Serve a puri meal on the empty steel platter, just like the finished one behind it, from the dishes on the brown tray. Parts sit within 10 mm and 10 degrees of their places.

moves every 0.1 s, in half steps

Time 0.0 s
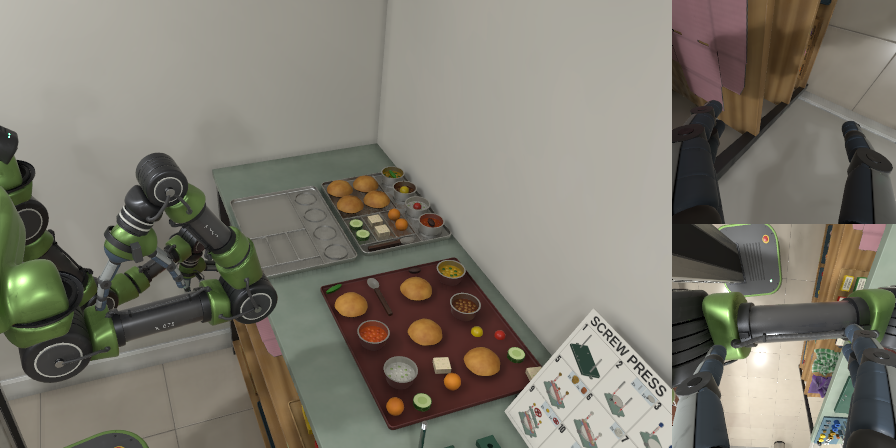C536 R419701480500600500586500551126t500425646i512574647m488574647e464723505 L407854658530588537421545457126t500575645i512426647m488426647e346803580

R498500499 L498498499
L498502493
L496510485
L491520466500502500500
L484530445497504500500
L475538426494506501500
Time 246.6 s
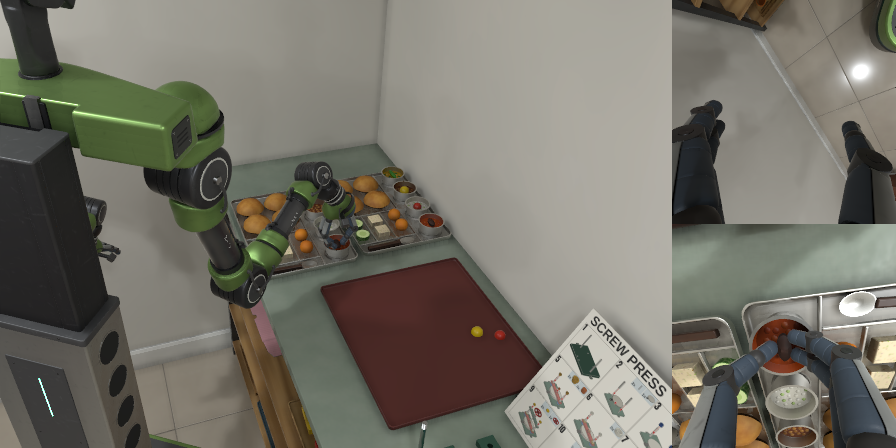C536 R512769609500600500405500468012t500485645i512513646m488514647e456739531 L339810619503593537466536413126t500575645i512426647m488426647e334744528

hold
R498500499i500499500m500498499
Rt500501500m500499500
Rt500499500i500501500m500501500
R498496499t500498500i500502500m500502500
R500494497t500497500i500504500m500504500
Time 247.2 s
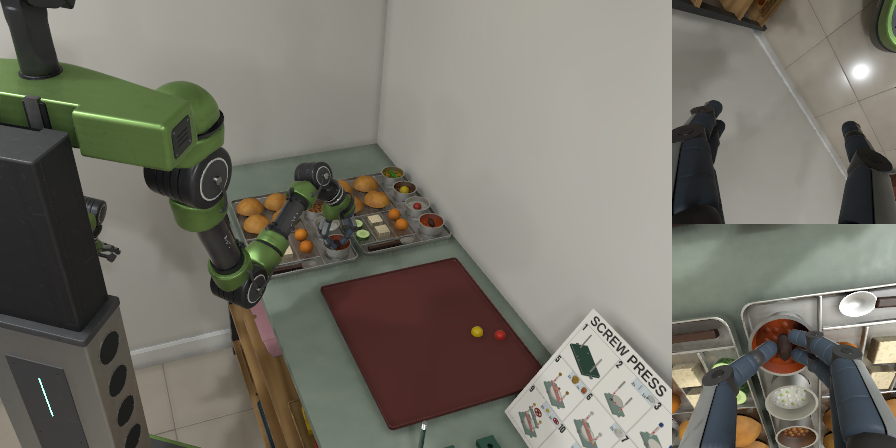C536 R512769609500600500405500468013t500484646i512513647m488515647e456739531 L339810619503593537466536413126t500575645i512426647m488426647e334744528

R500490497t500497500i500503500m500503500
R500488497t500498500i500503500
R498482499
R498476499
R500474500i500501500
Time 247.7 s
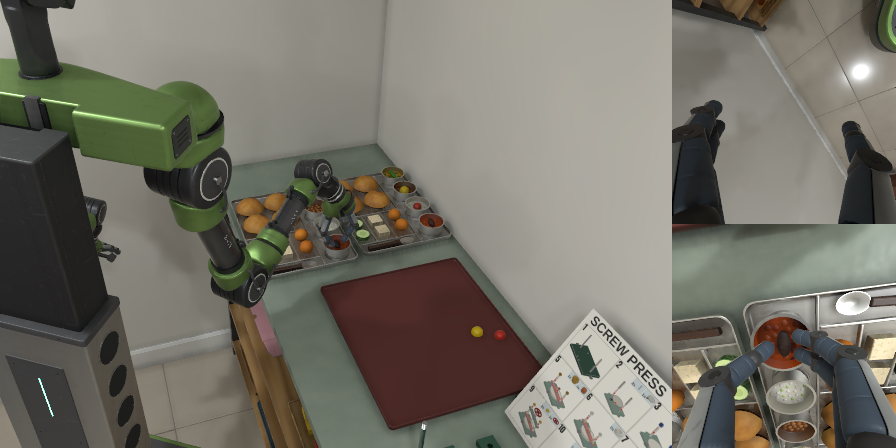C536 R512766609500600500405500468020t500481646i512517647m488518647e456739532 L339810619503593537466536413126t500575645i512426647m488426647e334744528

R500480500
hold
hold
hold
R500498497
Rt500492502i500508502m500508502
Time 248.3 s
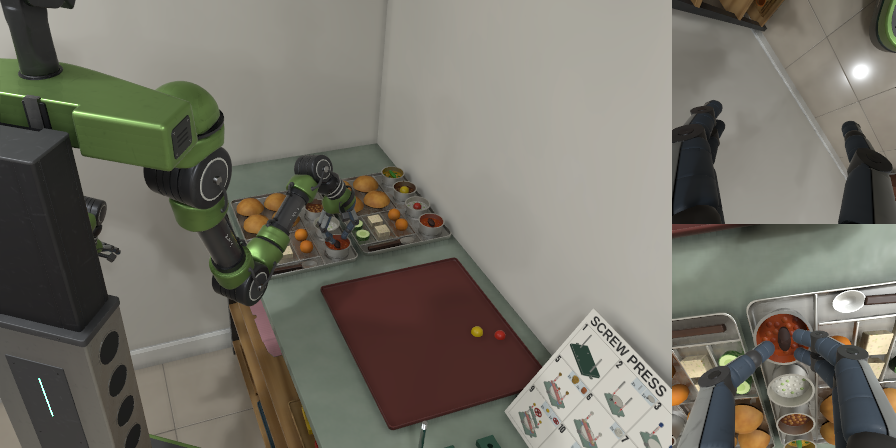C536 R512764609500600500405500468021t500480646i512518647m488518647e457739533 L339810619503593537466536413126t500575645i512426647m488426647e334744528

Rt500474505i500525504m500525504
Rt500459503i500544503m500539503
Rt500458499i500546498m500546498
Rt500472496i500532495
Rt500482495m500519495
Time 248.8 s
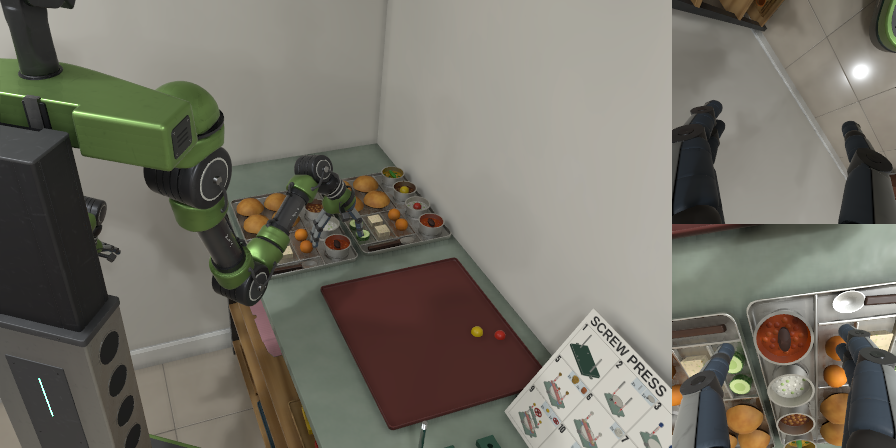C536 R512764609500600500405500468121t500431648i512570648m488570648e457739533 L339810619503593537466536413126t500575645i512426647m488426647e334744528

Ri500506498
Ri500503499m500503499
R500496497t500504500i500496500m500496500
R506486492500502500500t500512500i500488500m500488500
R518474483500506500500t500512500m500488500
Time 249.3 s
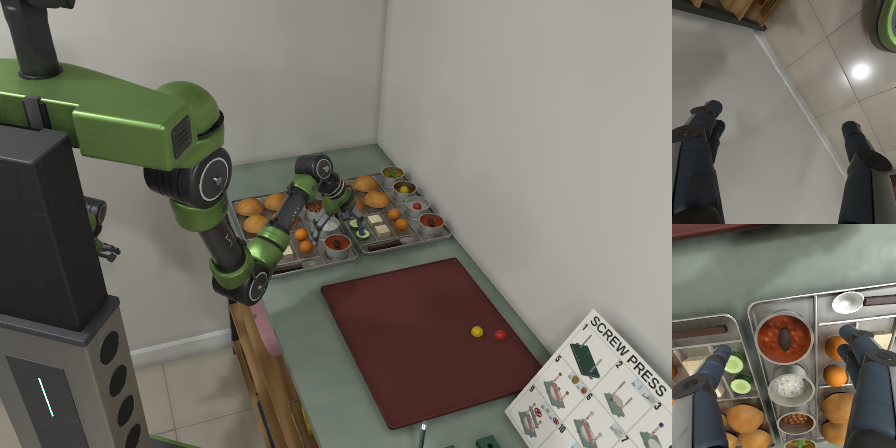C536 R513763608500600500405500469114t500433646i512565647m488565647e457739533 L339810619503593537466536413126t500575645i512426647m488426647e334744528

R539468465500512500500t500511499i500490499m500490499
R560468447500516500500t500511500i500489500m500489500
R579476429500522500500t500512500i500489500m500489500
R590484420500526500500t500512500i500488500m500488500
R598490413500528500500t500512497i500489498m500489498
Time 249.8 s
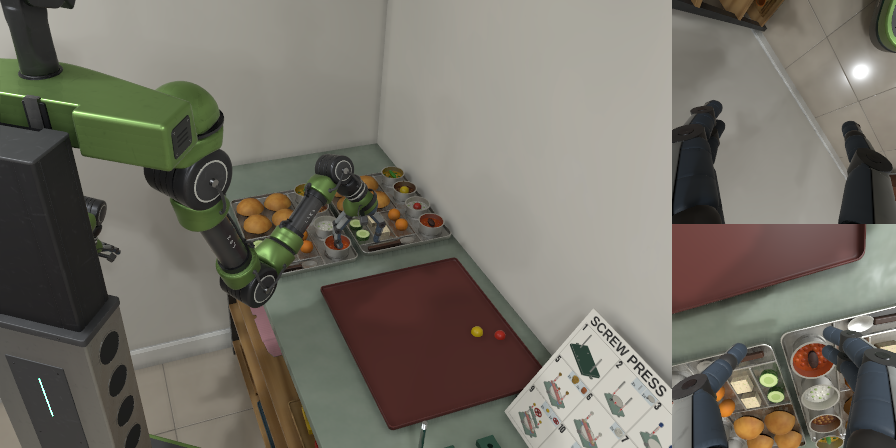C536 R528758596500600500401500483080t500451645i512548647m488548647e462738531 L339810619503593537466536413126t500575645i512426647m488426647e334744528

R599494412500528500500t500512492i500488493m500488493
R600498410501528498500t500513485i500488487m500487487
R600498410500528497500t500512487i500488486m500488486
R600498410498528499500t500510492i500490491m500490491
R600498410498528499500t500501500i500500499m500500499
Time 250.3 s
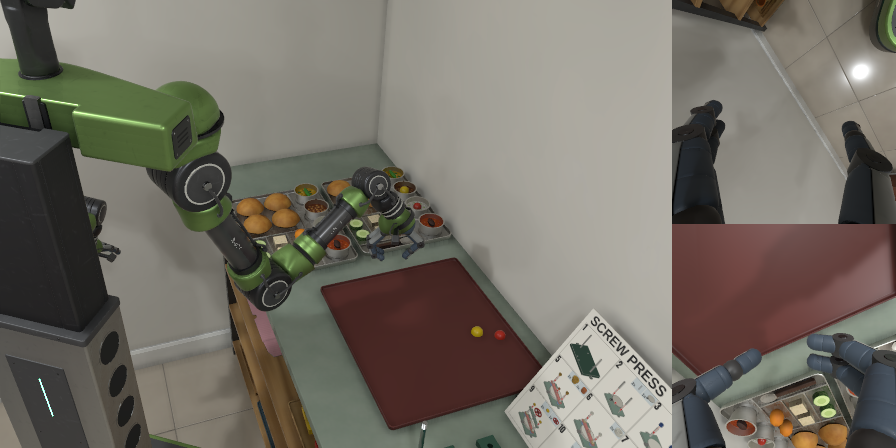C536 R550757577499600500400499504043t500470630i512530631m488530631e470737528 L339810619503593537466536413126t500575645i512426647m488426647e334744528

R599498412498528499500t500500499i500499499m500500499
R599500412500528497500t500502499i500498499m500498499
R599504412501528498500t500505498i500496498m500496498
R599512412500528500500t500503499
R598520413500528500500t500502499i500498499
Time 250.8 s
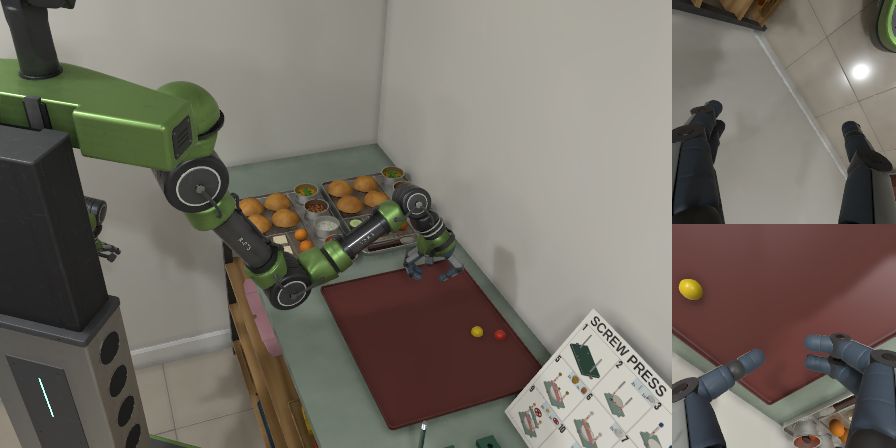C536 R572759558499600500403499525038t500472629i512527630m488527630e481733526 L339810619503593537466536413126t500575645i512426647m488426647e334744528

R596528412498528499500t500499500i500499500
R595530414500526497500t500499500
R594530415500526497500
R584522425500524497500
R570514437498520499500
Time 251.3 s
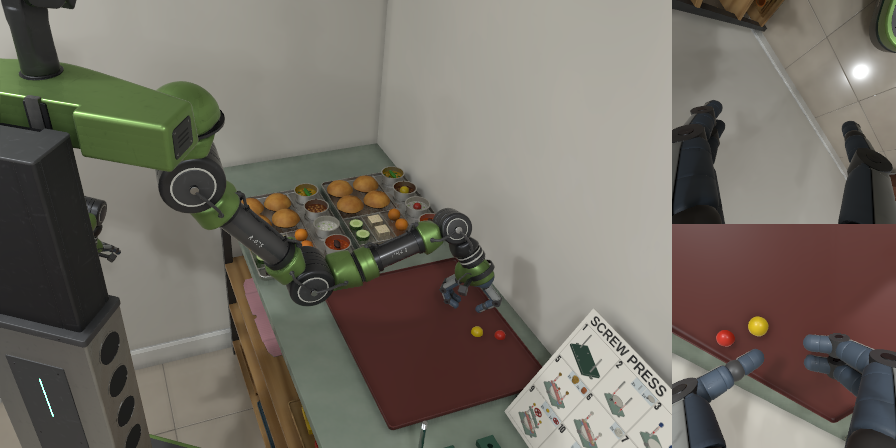C536 R592765540499600500410499544038t500472629i512527630m488527630e495726522 L339810619502593537466536413126t500575645i512426647m488426647e334744528

R549506455498514499500
R530500470500510497500
R513498482
hold
R500498497500500500500
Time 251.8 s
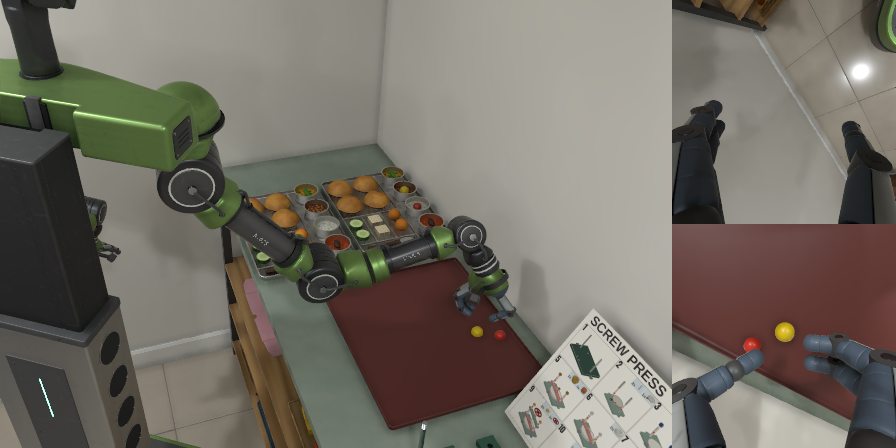C536 R598766535500600500413500549038t500472629i512527630m488527630e500722521 L339810619502593537466536413126t500575645i512426647m488426647e334744528

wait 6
R496496499
hold
hold
hold
R496510499
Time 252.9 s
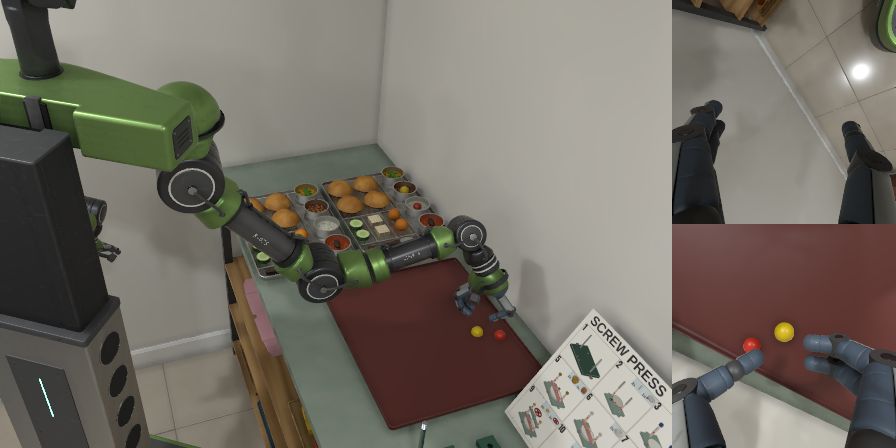C536 R598766535500600500413500549038t500472629i512527630m488527630e500722521 L339810619502593537466536413126t500575645i512426647m488426647e334744528

R494524501
R494542501
R494552501
R496552499
R497546500501500498500
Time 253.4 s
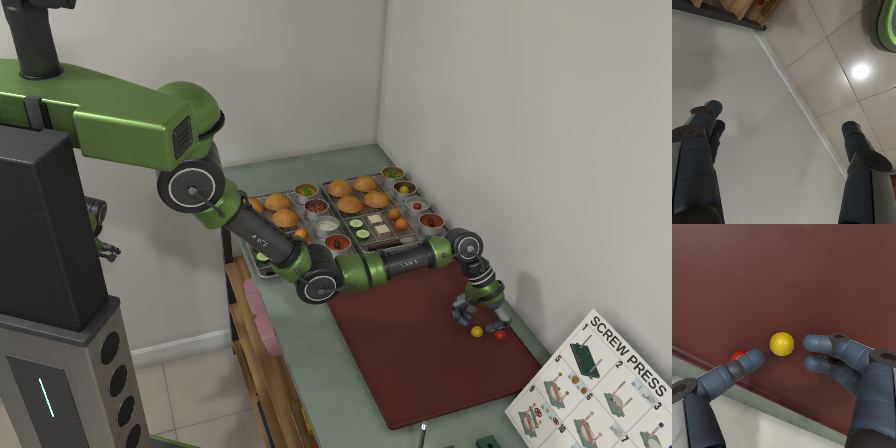C536 R597776536500600500413500549038t500472629i512527630m488527630e499723521 L339810619502593537466536413126t500575645i512426647m488426647e334744528

R498532499
R498520499
R498510499
hold
Rt500500501
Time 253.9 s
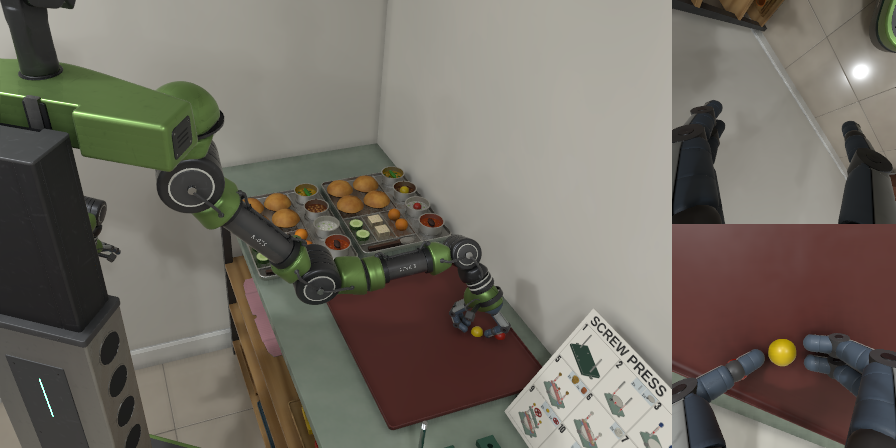C536 R598779536501600500413500549038t500472629i512527630m488527630e499723521 L339810619503593537466536413126t500575645i512426647m488426647e334744528

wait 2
Rt500504501i500495500m500495500
hold
Rt500504500i500495500m500495500
Rt500505500i500495500m500495500
Ri500495500m500495500
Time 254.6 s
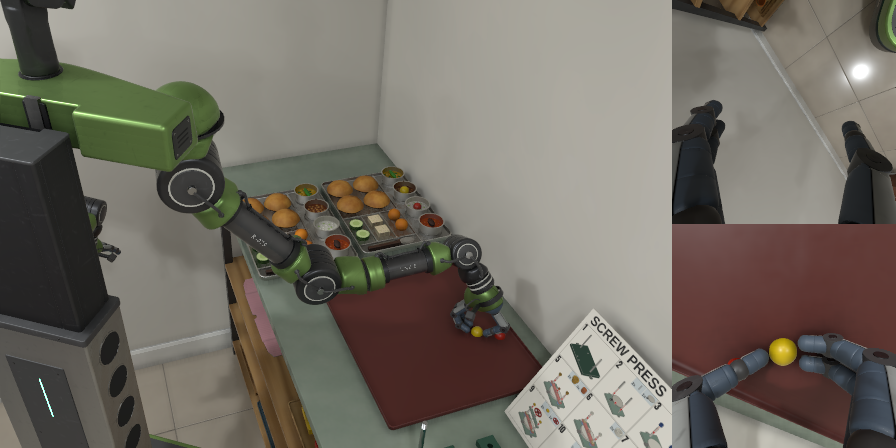C536 R598779536501600500413501549027t500477629i512521630m488521630e499723521 L339810619502593537466536413126t500575645i512426647m488426647e334744528

Rt500504500i500495500m500495500
Rt500504501i500495500m500495500
Rt500499501i500500501m500495500
Rt500501500i500499499m500499499
Rt500503498i500498498m500498498
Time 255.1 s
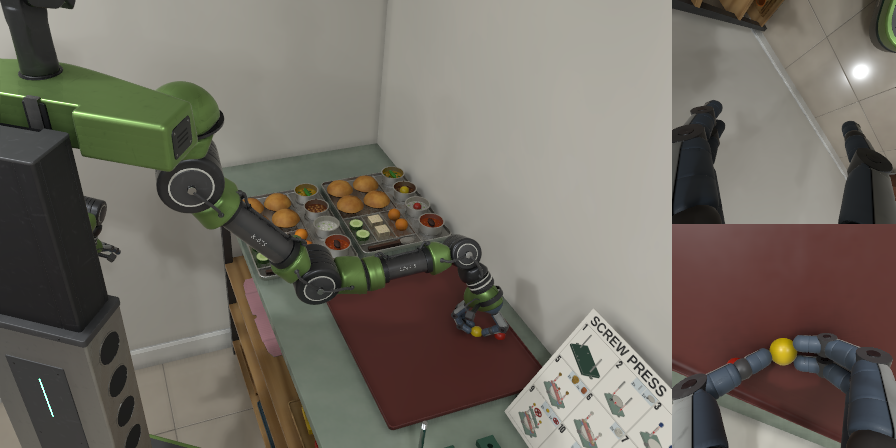C536 R598779536501600500413501549020t500480629i512517631m488517631e499723521 L339810619502593537466536413126t500575645i512426647m488426647e334744528

R496498499
R496490499i500497499m500498499
R496482499
R497474498
R492462504
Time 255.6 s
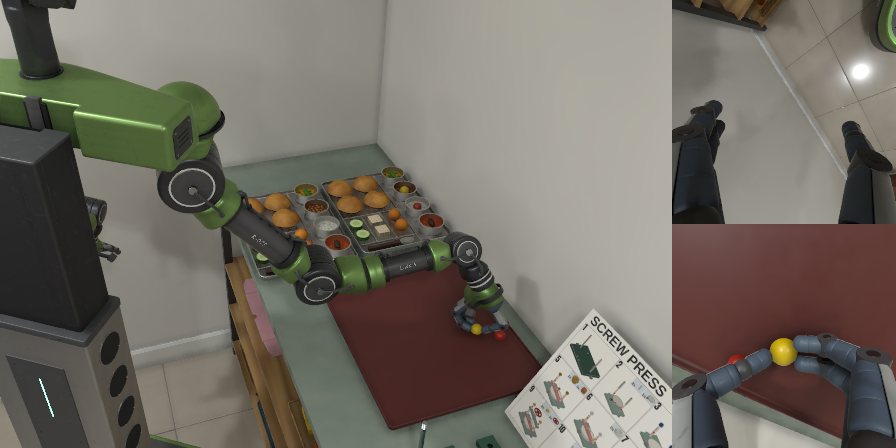C536 R597777536500600500413500549020t500480628i512517631m488517630e498723521 L339810619502593537466536413126t500575645i512426647m488426647e334744528

R486446512
R469434532
R448428556500498500500
R428438579
R415456593
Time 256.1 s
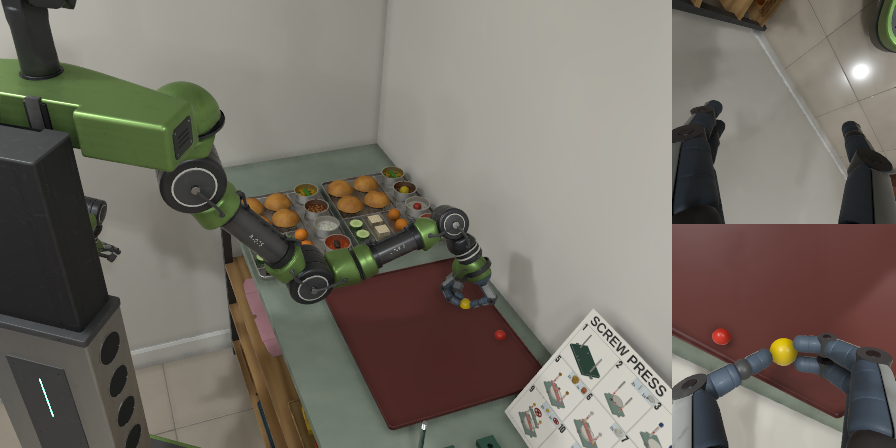C536 R588764546501600500412501548020t500480628i512517631m488517630e494726524 L339810619502593537466536413126t500575645i512426647m488426647e334744528

R408476599499498502500
R409488601499496502500
R409496601
R409498601
R406500602502498501500
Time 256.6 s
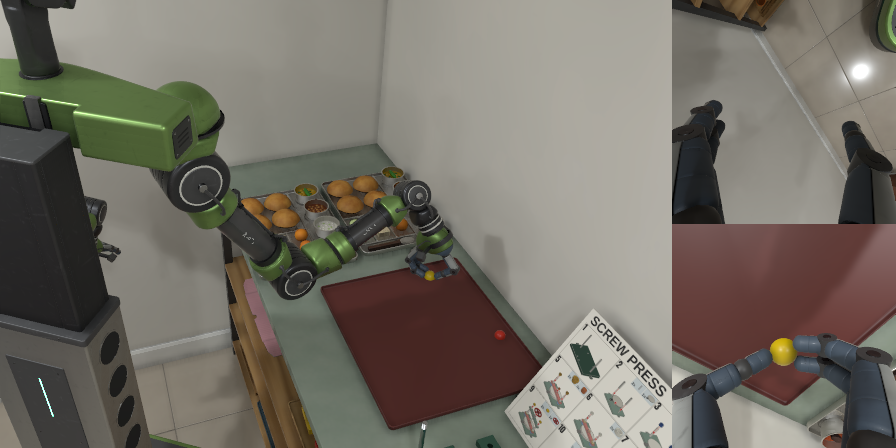C536 R569762569501600499411501546020t500480628i512517631m488517630e484730531 L339810619502593537466536413126t500575645i512426647m488426647e334744528

R407498603
R407498603502496501500
R409498601
R407498603500496500500
R409498601
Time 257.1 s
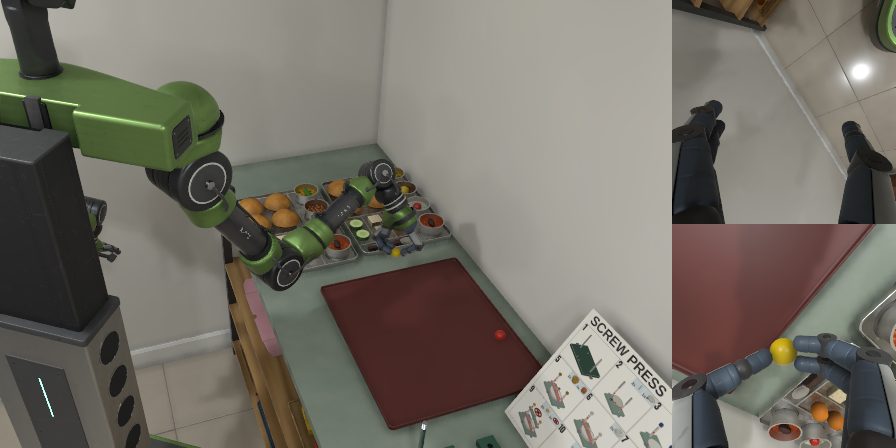C536 R549762591501600500410501544020t500480628i512517631m488517630e476731539 L339810619502593537466536413126t500575645i512426647m488426647e334744528

R407498603
R407498600502498501500
R406498602502496501500
R407498603
R409498601
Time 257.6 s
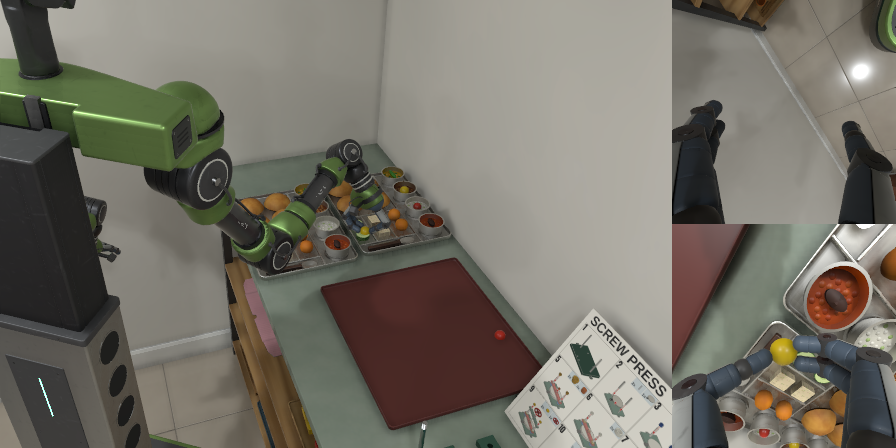C536 R529762614501600500409501542020t500480628i512517631m488517630e470728549 L339810619502593537466536413126t500575645i512426647m488426647e334744528

R409500601500498500500
R409502601
R409504601502496501500
R409506601
R409506601502496501500
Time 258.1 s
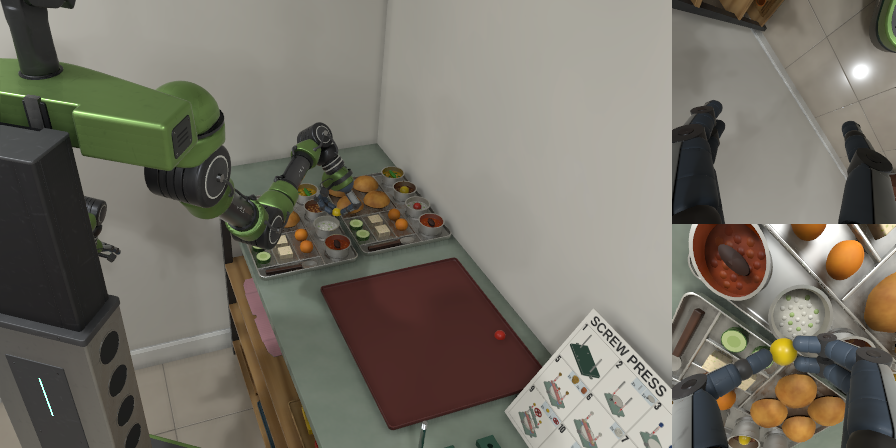C536 R511763634501600500409501541020t500480628i512517631m488517630e464722562 L339810619502593537466536413126t500575645i512426647m488426647e334744528

R413506595
R424504581
R441502561
R461500541500498500500
R478498523
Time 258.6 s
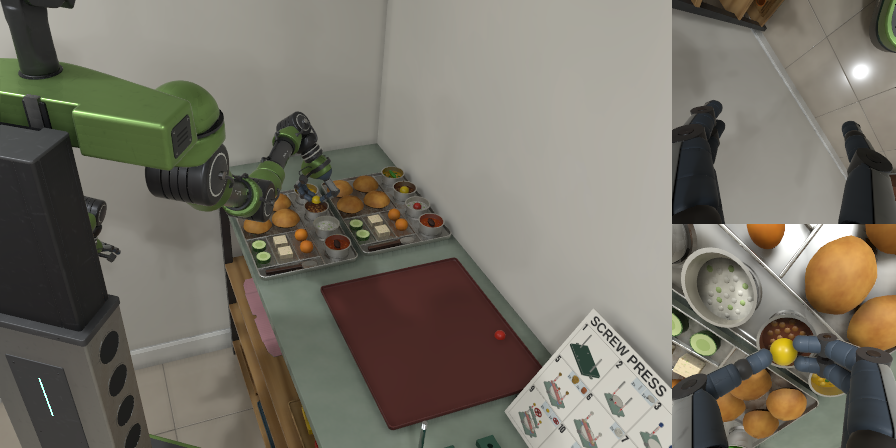C536 R496764652501600500408501539020t500480628i512517631m488517630e459712574 L339810619503593537466536413126t500575645i512426647m488426647e334744527

hold
R496498502502500501500
hold
R500498497
hold
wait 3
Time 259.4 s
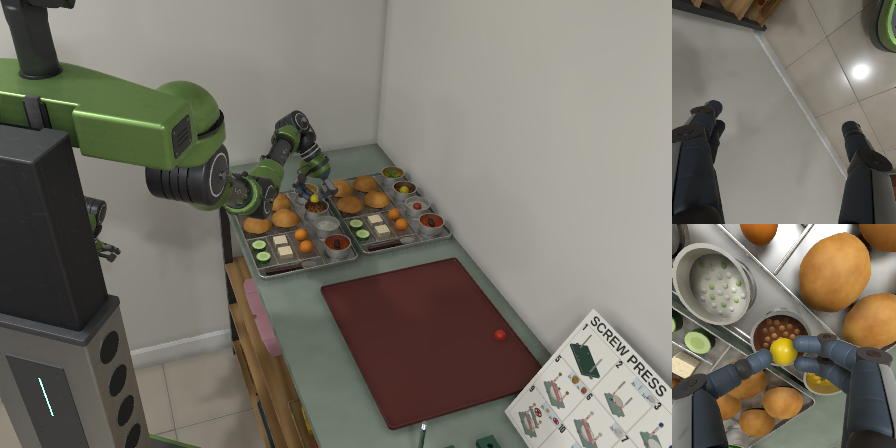C536 R495764652500600500408500539020t500480628i512517631m488517630e459711575 L339810619503593537466536413126t500575645i512426647m488426647e334744527

hold
R502498497
hold
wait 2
R502510497
R504520498
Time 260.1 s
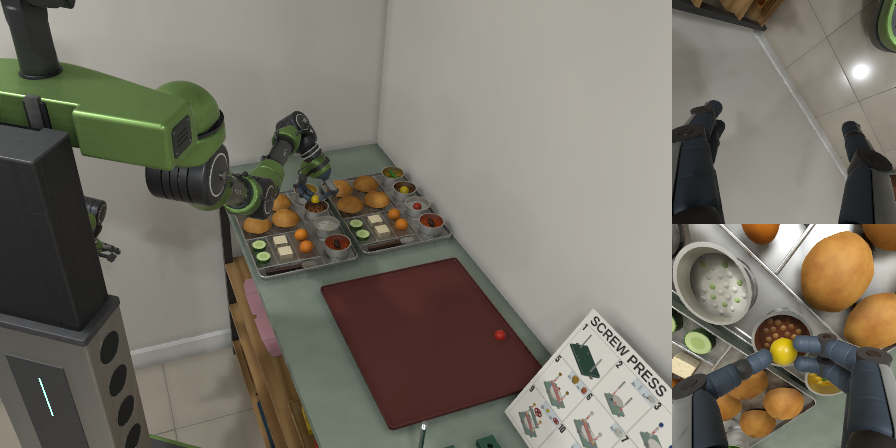C536 R496765652500600500408500539020t500480628i512517631m488517630e459711575 L339810619503593537466536413126t500575645i512426647m488426647e334744527

R505530496
R504532498
R501526498
R500518497
hold
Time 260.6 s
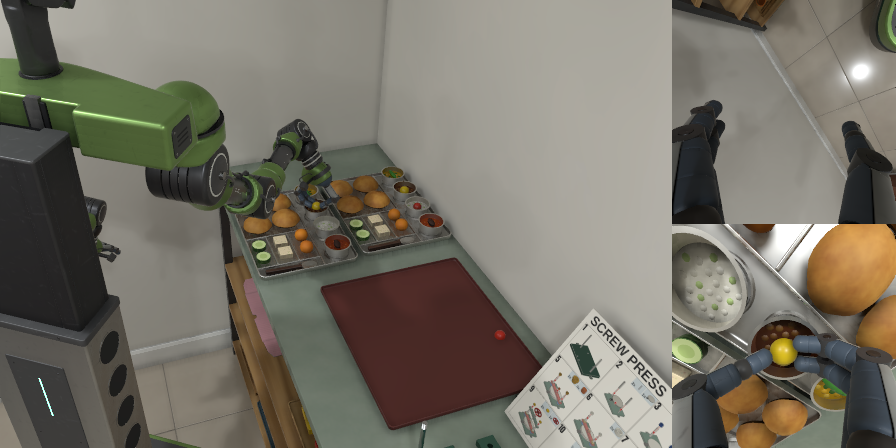C536 R496771652500600500408500539020t500480628i512517631m488517630e459710575 L339810619503593537466536413126t500575645i512426647m488426647e334744527

hold
hold
R500500497t500502500i500498499
R500502497t500501500i500499500m500499500
R500500497t500499500i500501500m500501500
R500498497t500498500i500502500m500502500
